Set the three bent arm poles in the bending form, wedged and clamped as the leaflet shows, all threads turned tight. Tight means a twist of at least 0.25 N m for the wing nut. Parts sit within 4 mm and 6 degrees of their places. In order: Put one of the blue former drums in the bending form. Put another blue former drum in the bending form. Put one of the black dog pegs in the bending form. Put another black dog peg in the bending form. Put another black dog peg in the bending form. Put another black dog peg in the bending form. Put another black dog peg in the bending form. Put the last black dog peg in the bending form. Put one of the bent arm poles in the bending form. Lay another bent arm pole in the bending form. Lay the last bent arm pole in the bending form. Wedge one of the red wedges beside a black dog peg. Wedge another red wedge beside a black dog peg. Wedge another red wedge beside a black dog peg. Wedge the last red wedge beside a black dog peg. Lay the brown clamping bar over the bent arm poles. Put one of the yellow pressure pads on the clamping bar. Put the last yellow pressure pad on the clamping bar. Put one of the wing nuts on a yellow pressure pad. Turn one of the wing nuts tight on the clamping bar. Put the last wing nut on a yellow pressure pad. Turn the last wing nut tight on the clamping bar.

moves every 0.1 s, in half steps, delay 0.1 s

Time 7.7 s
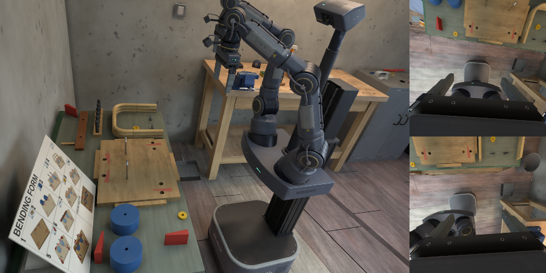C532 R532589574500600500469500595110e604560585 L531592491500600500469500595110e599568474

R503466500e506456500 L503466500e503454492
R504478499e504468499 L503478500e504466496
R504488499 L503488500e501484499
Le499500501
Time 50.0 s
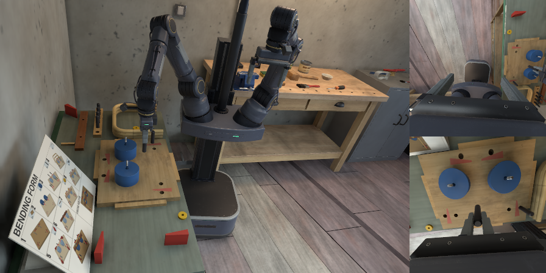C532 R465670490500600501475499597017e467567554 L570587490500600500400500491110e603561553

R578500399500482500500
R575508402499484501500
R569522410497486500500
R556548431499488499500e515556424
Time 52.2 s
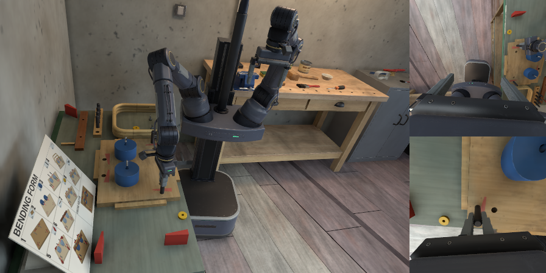C532 R489696457500600500457500590017e472590519 L570587490500600500400500491110e603561553

hold
hold
R501500501501500501513
hold
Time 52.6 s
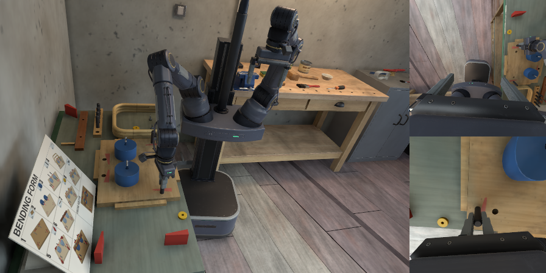C532 R488697457500600500457500590017e472592518 L570587490500600500400500491110e603561553

hold
hold
hold
hold
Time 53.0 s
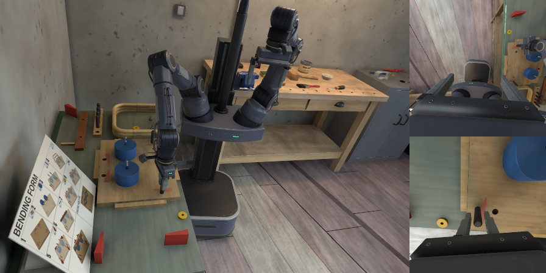C532 R488698457500600501457499590030e472592518 L570587490500600500400500491110e603561553

hold
hold
hold
hold
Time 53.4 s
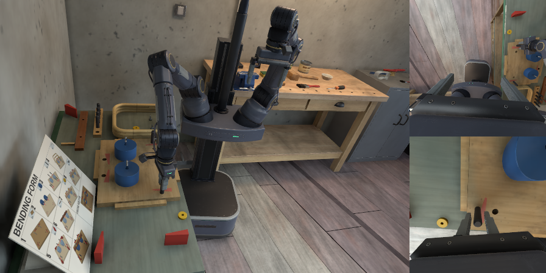C532 R488698457500600501457499590030e472592518 L570587490500600500400500491110e603561553

R501498504
hold
hold
hold
R501480501
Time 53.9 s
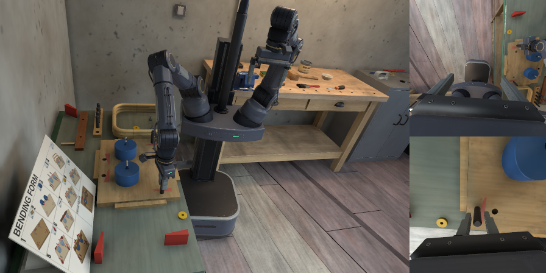C532 R488698458500600501457499590030e472592518 L570587490500600500400500491110e603561553

R500458503500500500503
R499426504
R494400511500498500500e492456541
R480388525500496500500e485446559
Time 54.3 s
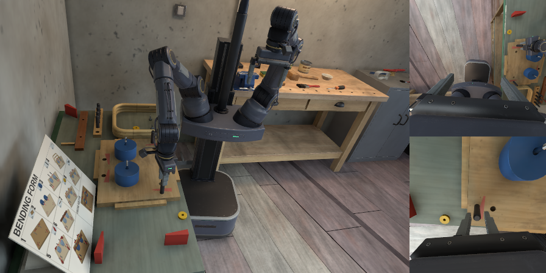C532 R488690458500600501457499590030e472588521 L570587490500600500400500491110e603561553

R460396548500494500500e481444572
R443426570500492500500e476448582
R427456585500490500500
R420484595500488500500
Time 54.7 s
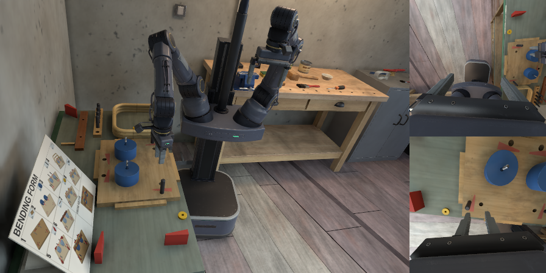C532 R480669467500600500454500589033e469576536 L570587490500600500400500491110e603561553

R417500598500488500500
R415508599500488500500
R415510599500488500500
R415510599503488500500
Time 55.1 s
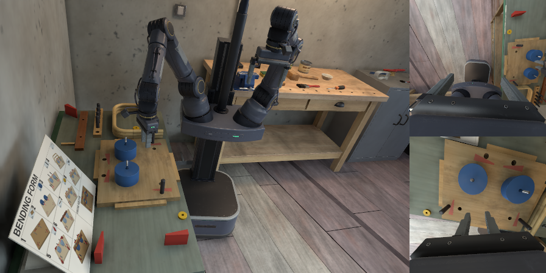C532 R463668487500600500446500584033e465568554 L570587490500600500400500491110e603561553

R415508599501488501500
R415508599500486500500
R415508599500486500500
R417510598500488500500
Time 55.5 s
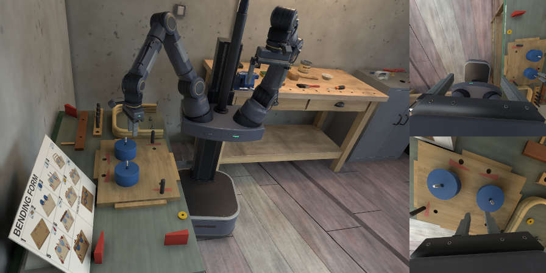C532 R443671510500600500438500578033e467563568 L570587490500600500400500491110e603561553

R417510598500488500500
R415510599500488500500
R415508596501486501500
R417508598501486501500
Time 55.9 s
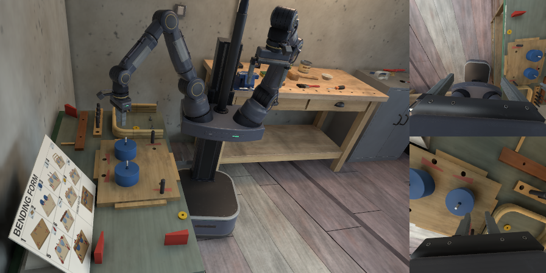C532 R427673528501600500432501573033e467563571 L570587490500600500400500491110e603561553

R415508599500486500500
R415508599500488500500
R418510597500488503500e463520514
R417510598500488503500
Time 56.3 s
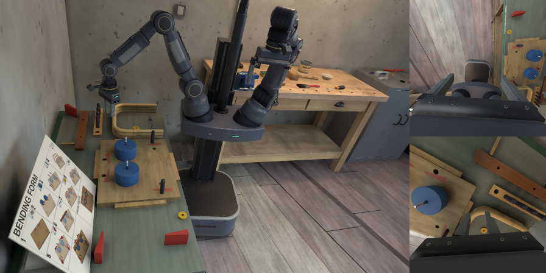C532 R409675548501600500425501567033e463565573 L570587490500600500400500491110e603561553

R417510598500488500500
R425512590500488500500
R435518577501488501500
R457530553
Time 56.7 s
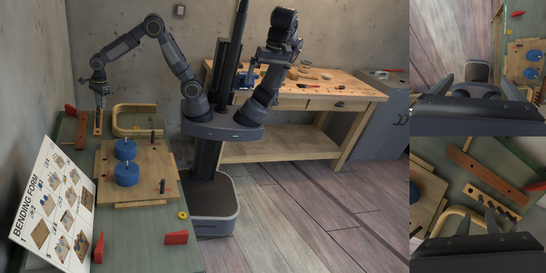C532 R392678568501600500420500560033e453571576 L570587490500600500400500491110e603561553

R478540527
R493536510499500501500
R500524503
R503510500
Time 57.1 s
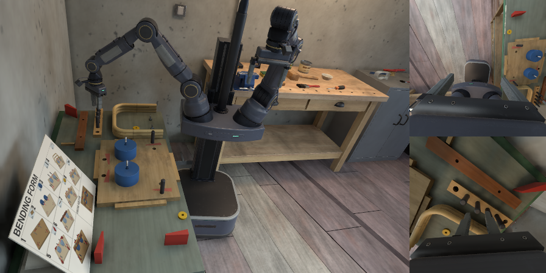C532 R386685576500600500418500557033e447577578 L570587490500600500400500491110e603561553

R503502500
hold
hold
R503510503
R504524504
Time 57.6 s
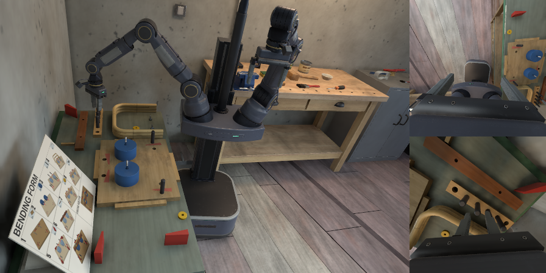C532 R386687575500600500418500557033e446577578 L570587490500600500400500491110e603561553

R506540503500498500500
R503548503
R501544501
R501530501500500500467
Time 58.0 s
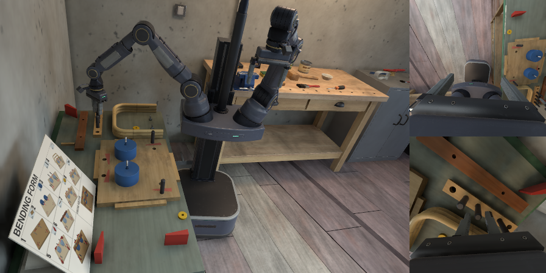C532 R386694576500600500418500557033e443581578 L570587490500600500400500491110e603561553

R501514501
R501506501
hold
hold
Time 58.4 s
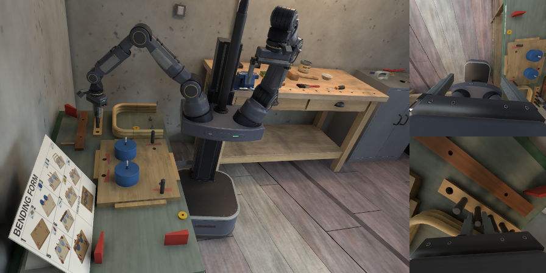C532 R386699576500600500418500557017e440583578 L570587490500600500400500491110e603561553

hold
R501484501
R501464501
R503430497
R506404492
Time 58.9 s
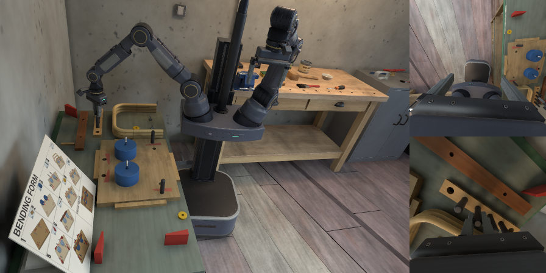C532 R386694576500600500418500557017e444580578 L570587490500600500400500491110e603561553

R513392470
R523396447
R535426418
R541460399
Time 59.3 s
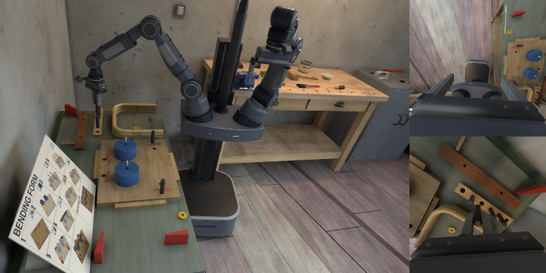C532 R389675569500600500418500557017e453571576 L570587490500600500400500491110e603561553

R545488386500500500500
R547504385
R547512385
R547514385e489512474
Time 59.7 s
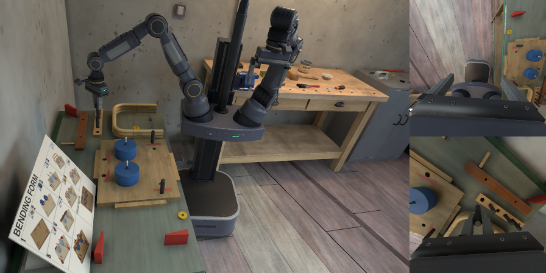C532 R397671546500600501418499557017e457568571 L570587490500600500400500491110e603561553

R545512386
R545512389
R545512386
R548512383
